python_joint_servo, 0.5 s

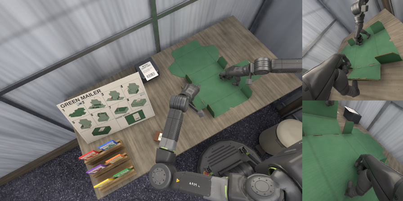R joints 60 43 -81 97 56 -44 31, 489 -112 -1, -8 12 -99, 86 52 -1, 30, tips 16 16 107, 16 78 107, 6 44 74, -10 40 66, -21 39 59. L joints 52 50 -57 103 81 -51 -24, 482 147 90, 14 -11 -98, -44 88 -16, 30, tips 15 -16 107, 16 -78 107, 6 -44 74, -10 -40 66, -22 -39 59. Torso joints 343. Base. Camera 178 431 1008, 39 -8 -92, -44 -89 -11
right.servo_j([1.055, 0.748, -1.420, 1.685, 0.982, -0.773, 0.539])
right.gripper.move(0.030)
right.move_thumb(0.016, 0.016, 0.107)
right.move_index(0.016, 0.078, 0.107)
right.move_middle(0.006, 0.044, 0.074)
right.move_ring(-0.010, 0.040, 0.066)
right.move_little(-0.021, 0.039, 0.059)
left.servo_j([0.906, 0.876, -0.999, 1.790, 1.405, -0.895, -0.424])
left.gripper.move(0.030)
left.move_thumb(0.015, -0.016, 0.107)
left.move_index(0.016, -0.078, 0.107)
left.move_middle(0.006, -0.044, 0.074)
left.move_ring(-0.010, -0.040, 0.066)
left.move_little(-0.022, -0.039, 0.059)
torso.move(0.343)
base.move(0.000, 0.000, 0.000)

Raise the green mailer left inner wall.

right.servo_j([1.037, 0.745, -1.425, 1.675, 0.963, -0.752, 0.543])
right.gripper.move(0.031)
right.move_thumb(0.016, 0.014, 0.108)
right.move_index(0.016, 0.078, 0.108)
right.move_middle(0.006, 0.044, 0.075)
right.move_little(-0.021, 0.040, 0.060)
left.servo_j([0.996, 0.708, -1.010, 1.696, 1.576, -1.047, -0.538])
left.gripper.move(0.029)
left.move_thumb(0.017, -0.017, 0.107)
left.move_index(0.016, -0.078, 0.108)
left.move_ring(-0.009, -0.040, 0.066)
left.move_little(-0.021, -0.040, 0.060)
